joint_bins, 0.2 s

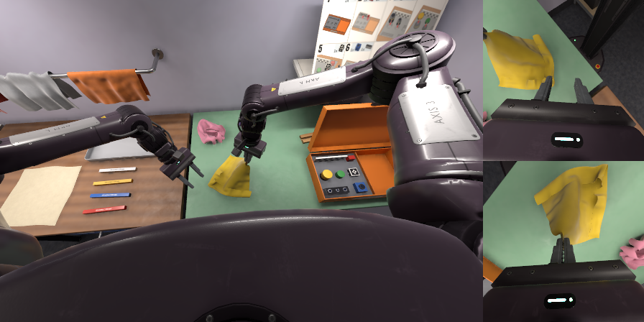R joints 96 21 -119 97 -60 8 20, 437 -64 123, -8 6 -99, 58 81 0, 2. L joints 80 53 -104 103 -64 23 7, 361 145 136, -37 -44 -82, -74 68 -3, 44. Torso joints 800. Base. Head -6 62. Camera 121 -6 712, 47 -5 -88, -10 -99 0

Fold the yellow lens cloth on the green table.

136 133 135 139 119 130 140 0 122 135 132 120 132 145 131 102 127 128 128 128 128 128
